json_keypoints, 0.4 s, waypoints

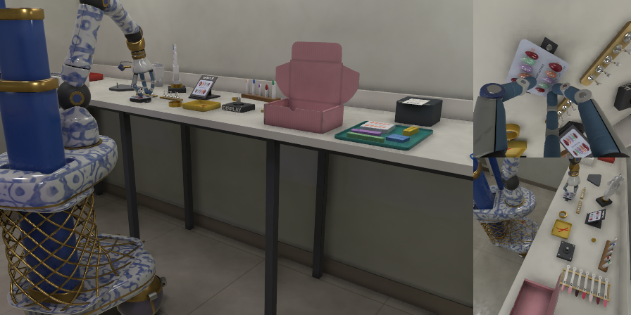R 500 -66 840, 18 -8 -98, 90 -39 20, 20, tips 0 -37 145, 8 4 147, -7 4 147. Base. Camera -1297 -922 1153, 92 24 -30, 24 -97 -1
{"arm": {"points": [478.1, -56.2, 957.5, 481.9, -58.2, 835.9, 517.8, -73.8, 843.9], "thumb": [0.0, -36.8, 144.7], "index": [7.5, 4.3, 147.0], "middle": [-7.4, 4.4, 147.1]}, "base": [0.0, 0.0, 0.000]}

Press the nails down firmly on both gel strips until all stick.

{"arm": {"points": [476.2, -55.4, 957.6, 480.8, -57.7, 836.2, 515.3, -72.8, 843.9], "thumb": [0.0, -35.9, 146.8], "index": [7.1, 4.3, 147.0], "middle": [-6.8, 4.2, 146.9]}}
